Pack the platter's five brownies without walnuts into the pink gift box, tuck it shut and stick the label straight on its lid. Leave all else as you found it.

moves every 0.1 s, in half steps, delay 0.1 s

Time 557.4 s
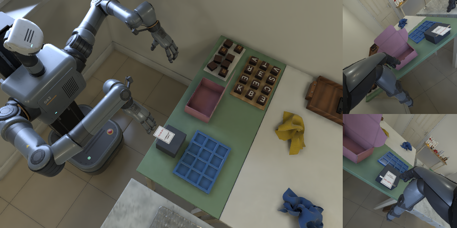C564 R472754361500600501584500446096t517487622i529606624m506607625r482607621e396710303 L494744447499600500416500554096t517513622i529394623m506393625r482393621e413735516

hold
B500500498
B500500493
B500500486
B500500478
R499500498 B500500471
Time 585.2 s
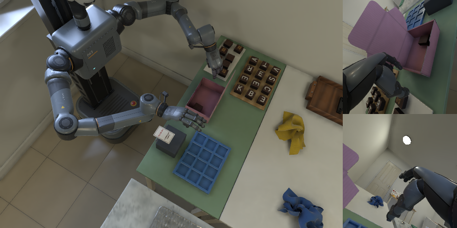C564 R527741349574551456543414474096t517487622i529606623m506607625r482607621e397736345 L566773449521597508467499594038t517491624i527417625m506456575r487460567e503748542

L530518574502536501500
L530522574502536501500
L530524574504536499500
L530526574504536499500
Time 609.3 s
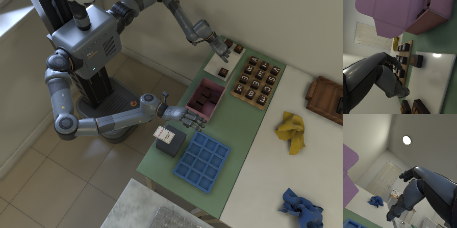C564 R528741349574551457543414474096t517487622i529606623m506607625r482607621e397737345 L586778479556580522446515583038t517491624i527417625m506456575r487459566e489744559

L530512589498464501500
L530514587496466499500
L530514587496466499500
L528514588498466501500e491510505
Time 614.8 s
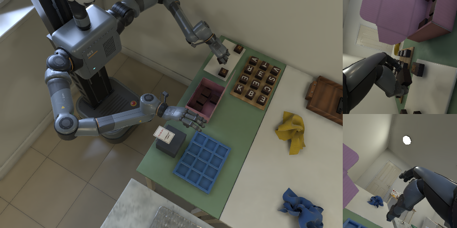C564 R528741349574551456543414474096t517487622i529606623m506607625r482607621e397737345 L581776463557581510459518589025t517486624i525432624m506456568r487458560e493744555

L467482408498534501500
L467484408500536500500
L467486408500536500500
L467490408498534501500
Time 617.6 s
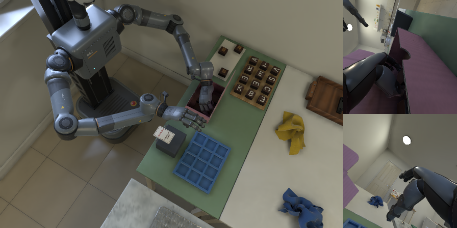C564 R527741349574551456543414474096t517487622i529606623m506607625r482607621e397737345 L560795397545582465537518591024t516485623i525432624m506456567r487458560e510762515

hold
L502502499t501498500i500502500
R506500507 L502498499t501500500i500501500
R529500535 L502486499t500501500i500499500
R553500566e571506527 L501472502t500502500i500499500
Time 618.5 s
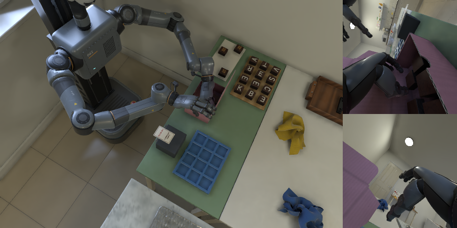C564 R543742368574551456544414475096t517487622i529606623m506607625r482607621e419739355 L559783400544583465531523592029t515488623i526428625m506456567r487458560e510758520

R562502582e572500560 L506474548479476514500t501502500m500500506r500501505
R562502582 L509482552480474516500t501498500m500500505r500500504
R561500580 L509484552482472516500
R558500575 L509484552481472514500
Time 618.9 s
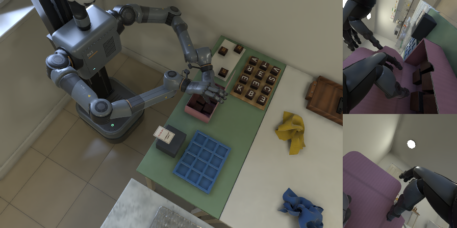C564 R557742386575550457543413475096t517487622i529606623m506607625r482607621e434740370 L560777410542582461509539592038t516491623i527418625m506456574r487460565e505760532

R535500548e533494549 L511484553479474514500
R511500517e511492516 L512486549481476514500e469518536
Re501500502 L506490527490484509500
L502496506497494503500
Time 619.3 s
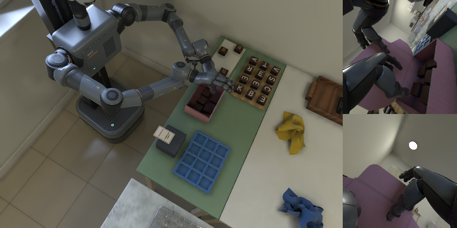C564 R564742395575550456543413475096t517487622i529606623m506607625r482607621e439739377 L562774421541581457488551585037t517490623i527418625m506456574r487459566e499764540

L500500500
hold
L501500504500498500500t500497500i500503500
R495512504 L506492519493490506500t500494500i499505500
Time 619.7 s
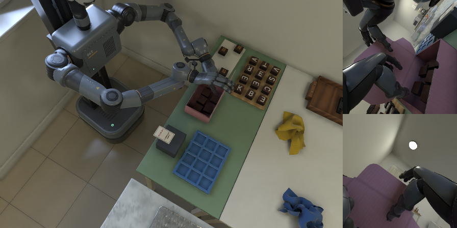C564 R564742395575550457543413475096t517487622i529606623m506607625r482607621e439739377 L563774421541581457487552585037t517490623i527418625m506456574r487459566e499764540

R490526507500498500500 L514486540485478513500
R487530512 L521484550479474514500t500498500
R481524512 L525484549479472514500t500492499i499508499m500500498r500500499
R473522514 L528484544481472514500t500501500i500501500m500500501r500500501
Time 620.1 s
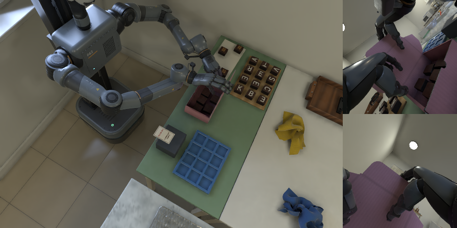C564 R562747397576549457543413476096t517487622i529608623m506607625r482607621e437742375 L566771429540579454469559575029t517485623i526423625m506456574r487459566e492772543

R467522516e489506484 L531484543482472516500t500493500i499507499m500500499r500500499
R467524516i499493503 L533484540482474516500t500503501i500497501m500500501r500500501
R471526515i499491504 L533486540481474514500m500500501
R474532512i499489504 L534486538481472514500
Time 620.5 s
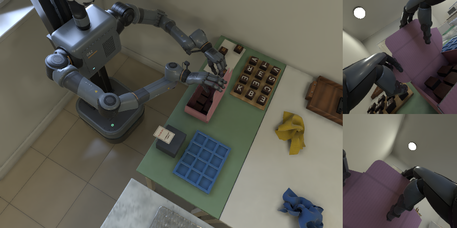C564 R554749401576548457542412476096t517487622i530613620m506607625r482607621e435744372 L572767438541577451448564557024t517482624i526426625m506456574r487459566e487780540

R478538509i499488505 L536486537480472516500i500498500
R485538505500500506500i499486505 L539482534482474516500
R492534502502500508500i499489504 L544478531481474514500
R494530502502502506500 L550470523481472514500
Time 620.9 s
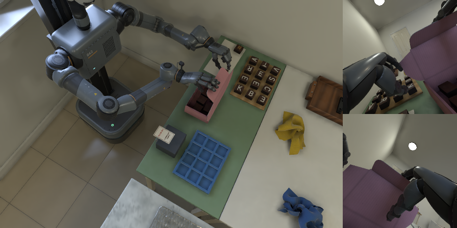C564 R549755403576550458544413476096t517487622i529603624m506607625r482607621e433747371 L580762445542574448431564535028t517485624i526423625m506456575r487459567e485786534

R494530502502502506500i500497501e498506501 L558466512481472514500
R498532499504500507500i500499500e500504500 L569470494483476513500
R501532498505500509500i500499500 L576478475485480513500
R507532496i500499500 L569496452492488507500
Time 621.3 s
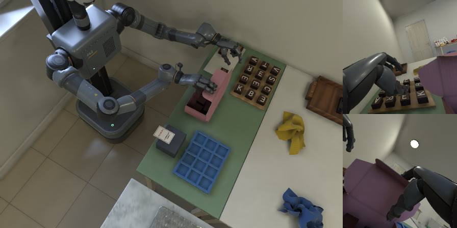C564 R548761404574554459547416474096t517487622i529603624m506607625r482607621e433749371 L594755447544571446420559512028t517485624i526423625m506456575r487459567e494786520

R510530493502500508500 L556514442
R512524492502500508500i500500501 L532514459
R511516495504500505500i500501500
R506508500i500502499 L500500500
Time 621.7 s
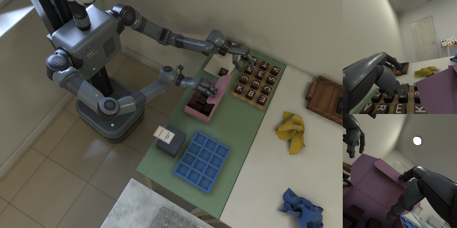C564 R550766402571557459550418472096t517487622i529603625m506608624r482607621e433750372 L604756437545571446419558508029t517485624i526423625m506456575r487459567e498784511

R501500502501500502500i500501499
R484482509i500501500
R467460514i500503499
R453444512e486478475
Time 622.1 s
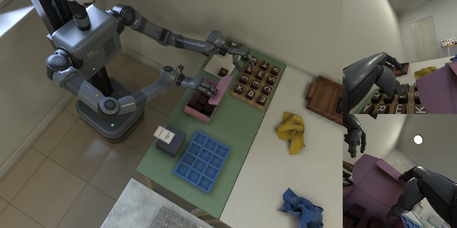C564 R548764404571558460551419472096t517487622i529604624m506607625r482607621e432750371 L604756438545571446419558508029t517485624i526423625m506456575r487459567e498784511

R447434503i500502499e480472466
R443430492i500501500e475474464 L498498499
R448434486e473474464
R468458491 L499500498
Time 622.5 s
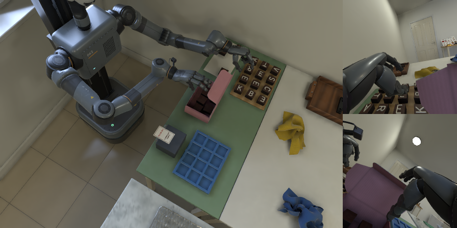C564 R536750404570559460551419472096t517487622i529607623m506607625r482607621e427744363 L604756438545571446419558508029t517485624i526423625m506456575r487459567e497784511

Ri500499500
R502498499
hold
hold
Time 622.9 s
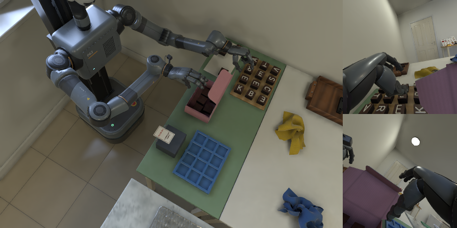C564 R534746403570559460551419472096t517487622i529606623m506607625r482607621e426743362 L604756438545571446419558508029t517485624i526423625m506456575r487459567e498784511

R498500501m500493500r500498500
Rm500467495r502480501
Rm500444474r504449488
Ri500500501m500448458r505438459
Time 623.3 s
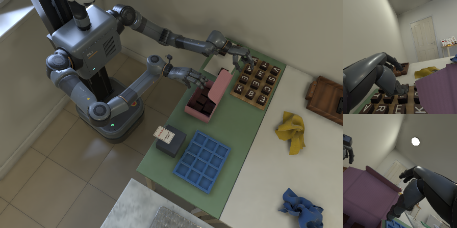C564 R534746403570559460551419472092t517487622i529606623m506585623r483594622e426743362 L604756437545571446419558508029t517485624i526423625m506456575r487459567e498784511

Rm500471461r503457448
Rm500491478r501484460
Rm500497491
Rm500499494r500500495
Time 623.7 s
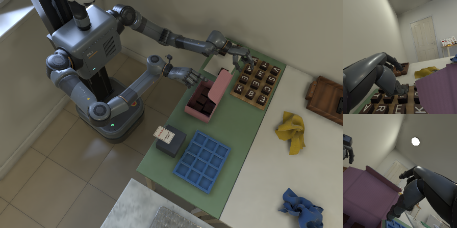C564 R534746403570559460551419472070t517487622i529604624m506544580r487540570e426743362 L604756437545571446419558508029t517485624i526423625m506456575r487459567e498784511

R500500494502500499500t500503501i500497501m500500496r500500498
R506504457512502499500t500508502i499492501
R509508418523502500500t500511502i499489501
R512510400527502500500t500511501i499490500e454508464
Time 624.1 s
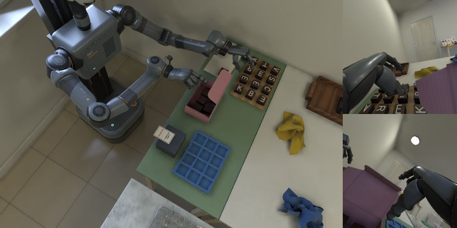C564 R535747397570561463551421466062t517492623i528597626m506544575r487540567e422745359 L604756438545571446419558508029t517485624i526423625m506456575r487459567e498784511

R512510399527502500500t500512500e455506467
R510510401527502500500t500510500i500494499e459506473
R511510403527504500500t500510499i499492499e462508478
R512510400527504498500t500511500i499491500e470502482
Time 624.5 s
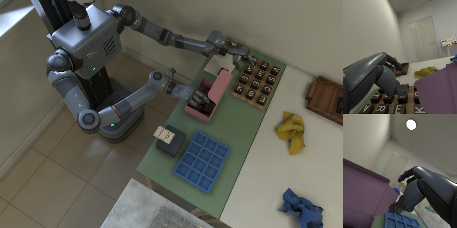C564 R537750375570567475550430449043t517506624i527587625m506544575r487540567e413746353 L604756438545571446419558508029t517485624i526423625m506456575r487459567e497784511

R515510402525504499500t499500500i500501500
R528512412523502500500t500505500i500495500m500500499r500500499
R545518433518502499500t500499500i500498500m500501500
R561520461510502499500t500502500i500496500m500501500 L501500502
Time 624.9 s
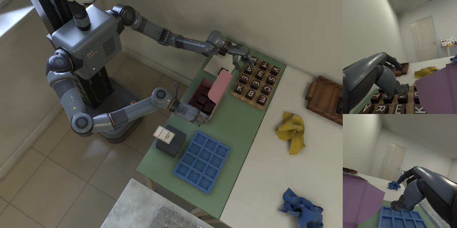C564 R542753355570570486548440436034t517512624i527581625m506544575r487540567e412747352 L603756437545571446419558508029t517485624i526423625m506456575r487459567e497784511

R566518485t500502500i500497500m500500501e551498533
R545510497t500505499i499493499m500499499
R517502501t500501500i500498500m500499500r500500501
R501500502t500502500i500496500 L498496499
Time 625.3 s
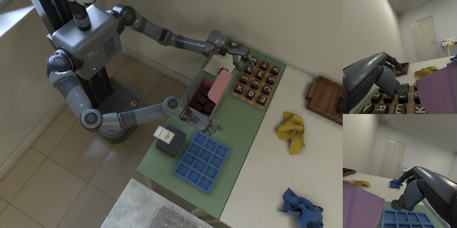C564 R553756351570571488548442434027t517516623i526576625m506544575r487540566e419747357 L604757438545571446419558508029t517485624i526423625m506456575r487459567e498784511

Rt500499500i500502500
R500500500
hold
R499500504 L499500496
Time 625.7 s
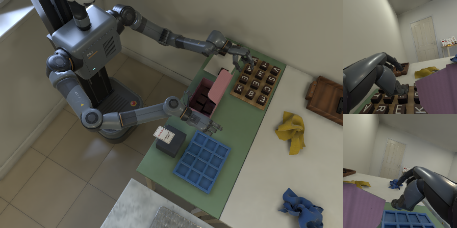C564 R553756351570571488548442434028t517515623i526577625m506543575r487540567e419747357 L604756438545571446419558508029t517485624i526423625m506456575r487459567e498784511

R501502518501502502500 L491494482e503496497
R502504535503504503500 L483488470502502499500e504494493
R489504541502500501500 L471488479502504499500
R478502538502492499500 L460492493501508502500
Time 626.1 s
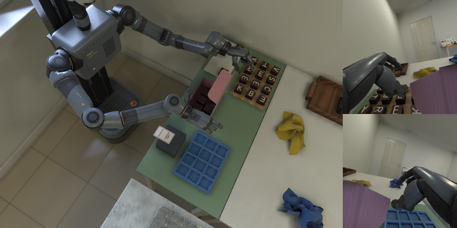C564 R553757356569572488547443433029t517515623i526577625m506543575r487540567e420747358 L601755433545571446419558509029t517485624i526423625m506456575r487459567e498783510

R477500536506482498500 L456496498497514503500
R487498541508474500500t501500500 L457496494495522506500t501500500
R498500542511468501500 L460500485496530507500t503500500
R504502536511466501500t503499501 L467502481497532509500t504500500
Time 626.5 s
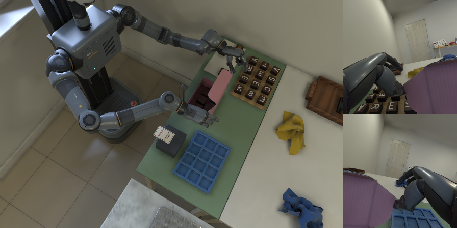C564 R549757365570572501557446438028t515516623i526577625m506543575r487540567e415748355 L591754432535572440419556519028t515484624i526423625m506456575r487459567e496783517

R505504530511466501500t503499501 L473502481495534510500
R505502524508466500500e493478490 L477502480495536510500
R506502519508468500500 L482502482496536507500
R508502519509468502500 L487502483496534507500
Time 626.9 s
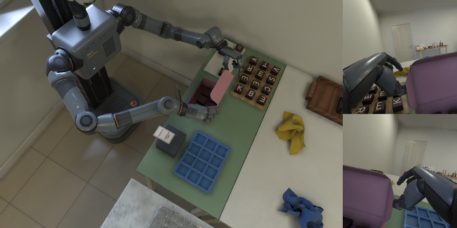C564 R550758372566571524572450451028t517515624i526577625m506543575r487540567e414744353 L585755428513571431423551538028t517484624i526423625m506456575r487459567e499778522

R509504518509466502500 L489504483497534509500
R509504518511466501500 L490506480497536509500t501500500
R509508518511466501500t501501500 L491508478497536509500
R507512517511470501500 L490510480495532510500
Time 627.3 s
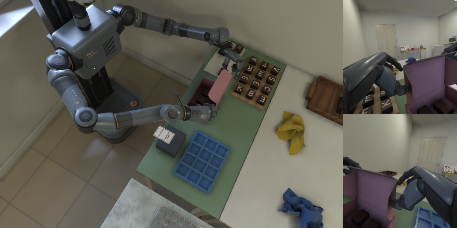C564 R552759377556569546583454468029t517515624i526577625m506543575r487540567e417732354 L582756424490570429432547557029t517485624i526423625m506456575r487459567e504772519

R492518515506482500500 L479520494496522507500
R476528518 L469530509499510504500
R466534520t500501499 L466534518
R466532518 L466532520
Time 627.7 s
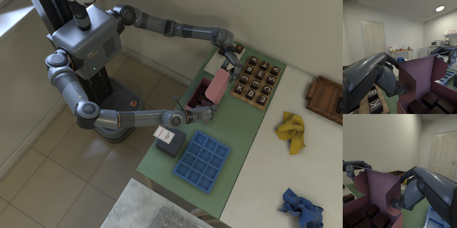C564 R549764381550567554586455475028t518516624i526577625m506543575r487540567e415733353 L577761424477568430439545565028t517485624i526423625m506456575r487459567e502775520

R468534520 L466534520
R470534519t500499500 L468536520
R470534517i500498500 L468534520
R472530517 L470530519t499500500
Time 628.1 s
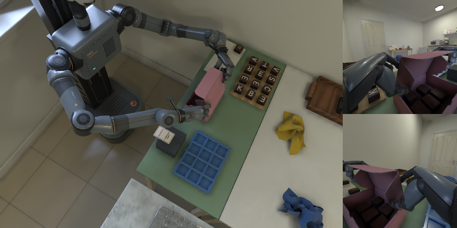C564 R542772385551567554586455475028t517516623i526578625m506543575r487540567e409745350 L569769428477568430439545565029t518485624i526422625m506456575r487459567e495780526

R483518511 L481520514
R493508506i500498500
R499504502 L498504501i500502500
hold
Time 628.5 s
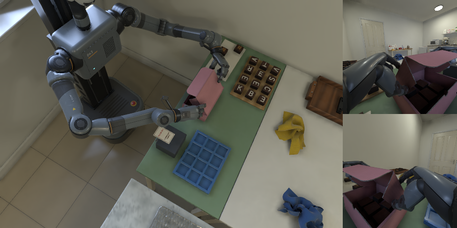C564 R539775387551567554586455475028t517515623i526577625m506543575r487540567e407748350 L566772431476568430439545565029t516485624i526422625m506456575r487459567e493782529

L500500500
Lt501499500i500502499
R498502499 L499500498499502498500i500503499
R487510500 L499502498503510491500
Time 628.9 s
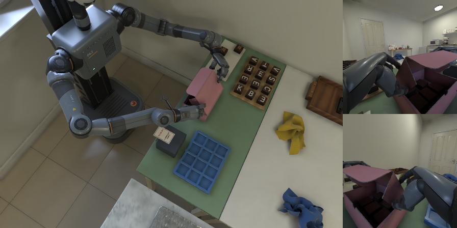C564 R539775387550567554586455475028t517515623i526577625m506543575r487540567e406749350 L566773431476568430439545565029t517485624i526422625m506456575r487459567e493782528

R472512498498502501500t500500501i500498500 L502504499508518483500
R455484482492506507500 L504504501509522481500i500502500
R443448469487512512500t500501500i500498500 L502506501509524481500t501497500i500502500
R447424482487522514500 L501506502508524479500t500499500i500500501
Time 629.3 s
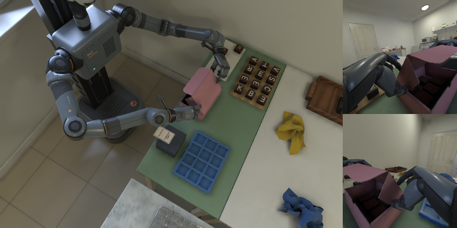C564 R530771383550572548587458473028t517515624i526576625m506543575r487540567e398744346 L567774431476575438457549576028t517484624i526423624m506456575r487459567e497779525

R456422507489530514500 L501508502510524478500t500501500
R468426526493532511500e492462494 L502508499509522481500
R479434535494534508500t500499500e515468502 L502508499508520483500
R491452548497534503500e536490510 L502508499507512488500
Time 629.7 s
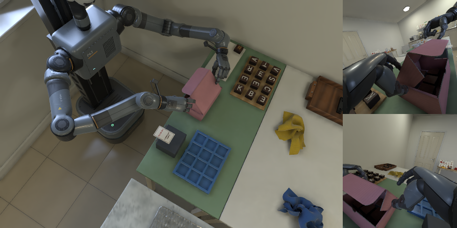C564 R523756387553579531581462455027t517516624i526577625m506543575r487540567e395736344 L567775432478582447478549584029t517485624i526421625m506456575r487459567e501776522

R505470565499534498500e558508520 L500504500505506494500
R517488578504534493500e584522536 L501504502502502499500i500503499
R523498585505534490500e596526549 Li500504499
R524508587505534490500e599526560
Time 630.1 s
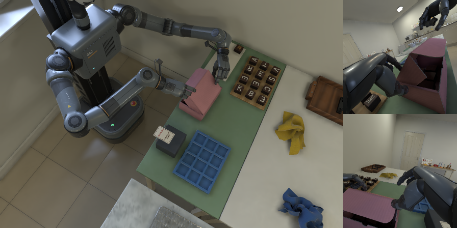C564 R526752402563576517565460435028t517515624i526577625m506543575r487540567e411740351 L567776432478583448481548586030t517485624i526421625m506456575r487459567e502775521

R523510585505534488500e596520570
R517520578504534486500e585522575 Li500505500
R509532574502532485500
R499546569501530483500
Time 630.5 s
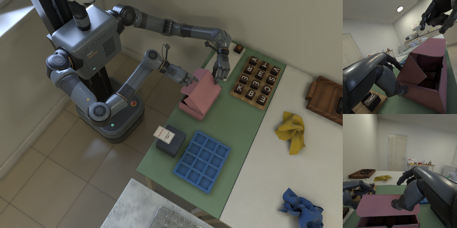C564 R530756419573568501542456420028t517515624i526577625m506543575r487540567e430746367 L567776432478583449481548586030t517485624i526421625m506456575r487459567e502775521

R494554564500530479500 Li500506500
R492558559500528479500e538540579
R491556555501524481500e531534576
R494536535500516487500
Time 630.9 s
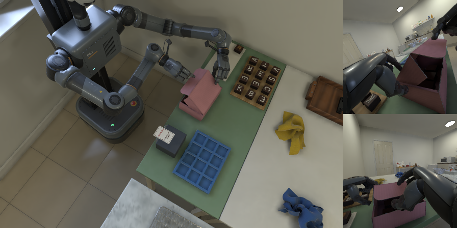C564 R528767432582556485517452414028t517515624i526577625m506543575r487540567e439754384 L567776432478583449481548586029t517485624i526422625m506456575r487459567e502775521

R498514513 Li500506499
R499504498500502500500 L499502498
R499500498
hold
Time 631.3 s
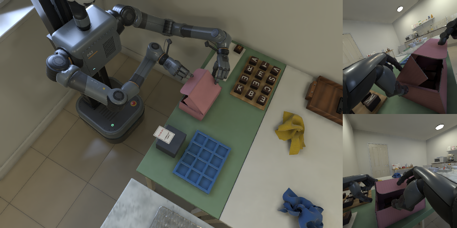C564 R528769433582554482513451414028t517515624i526577625m506543575r487540567e440756387 L567776432478583449481548586028t517485624i526424625m506456575r487459567e502775521

L501500502
hold
R506502498500506500500 L502502499500504500500i500503500
R512506497500510500500 L504502499500508500500
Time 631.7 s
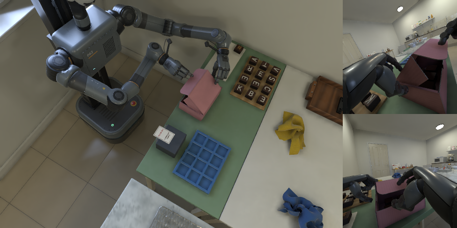C564 R528769433582554481512451414028t517515624i526577625m506543575r487540567e440756388 L567776432478583449482548586028t517485624i526424625m506456575r487459567e502775520

R513514496500508500500
R510520493 L502502499500502500500i500502500
R510520491
R514516490
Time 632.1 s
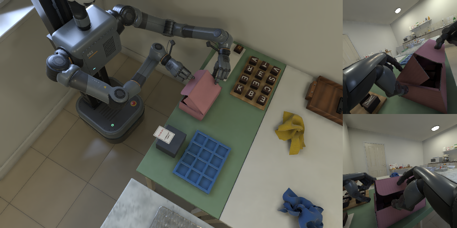C564 R531772432581554478509451413028t517515624i526576625m506543575r487540567e441757390 L568776432476583449484548586028t517485624i526424625m506456575r487459567e503774519

R516514489i500501500
R516512489 Li500501500
R516508489
R514508490e502494499 L498502501
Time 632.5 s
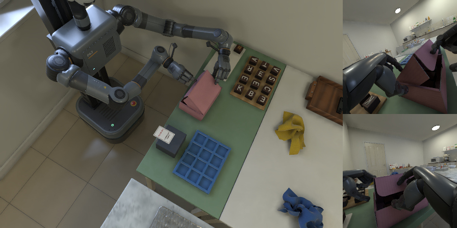C564 R534775430581554478509451413028t517515624i526576625m506543575r487540567e441758390 L568776432476583449484548586028t517485624i526424625m506456575r487459567e503774519

R505522496 L495506504i500501500
R494538502 L492512507i500501500
R489540505i500502500 L491516505i500501500
R491536505 L491516505i500501500
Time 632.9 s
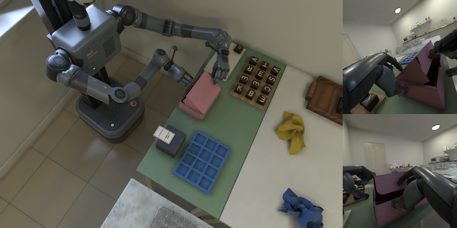C564 R533781430581554478509451413028t517515624i526576625m506543575r487540567e440760391 L567778433476583449484548586029t517485624i526423625m506456575r487459567e502775521

R492528507 L493516504
R492520507 L494516502
R491512505 L496516501
R491504505i500502500e502496499 L496518501
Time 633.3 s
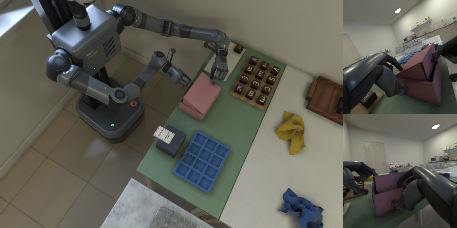C564 R531786431581554478509451413028t517515624i526576625m506543575r487540567e439763392 L566780434476583449484549586029t517485624i526422625m506456575r487459567e500777522

R484496511e502496499 L496520501
R476490518e494512502 L498520501
R469482522e489524505 L499518498i500503499
R461476518i500499500e489520499 L499516498
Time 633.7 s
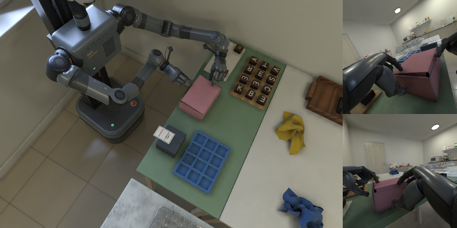C564 R526784435581554478509451413029t517515624i526578625m506543575r487540567e438765392 L565784434476583449484549586029t517485624i526423625m506456575r487459567e500778522

R454480480496502501500e476522469
R452490437493502504500e463520438 L502502499i500503500
R452496416492502507500e456506423 L503474497
R451494412492502507500e449508425 L502444493
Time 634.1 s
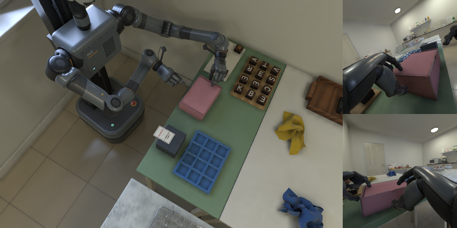C564 R516781425579556475510448415028t517515624i526577625m506543575r487540567e431768381 L565783433476583449484548586028t517485624i526424624m506456575r487459567e500777521

R450492415493504506500e433528436 L502432479498502501500i500500501
R449494419493504506500e422544448 L503444462497504503500i500498500
R451496419492504507500e414546457 L504462443495504504500i500498500
R450496415491504505500e414530455 L504476434492504502500
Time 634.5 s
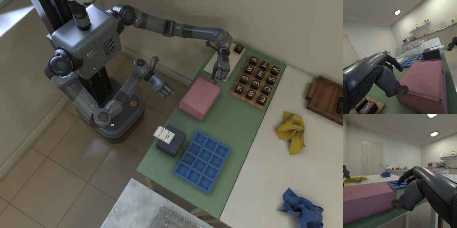C564 R504780406575559471511444418028t517515624i526577625m506543575r487540567e414776369 L566771426473581448485550585028t517485624i526424625m506456575r487459567e505772515

R450494415491504505500 L502488458
R450494417492502507500 L500496485498500501500
R451494419492502507500e423474445 L501498502
R451494419493504504500e423466450
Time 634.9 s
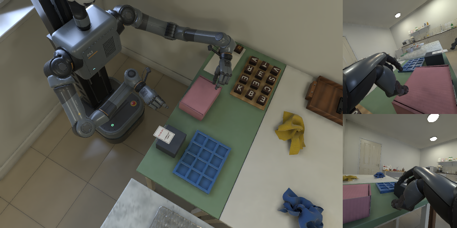C564 R493778388572560466513440421028t517515624i526577625m506543575r487540567e396774357 L566769420472580446486552584029t517485624i526423625m506456575r487459567e506772511

R451494419493504506500e420462455
R448494417492504507500e417456460
R448494417492504507500e413452465 L499500498
R455496426493502506500e420452476
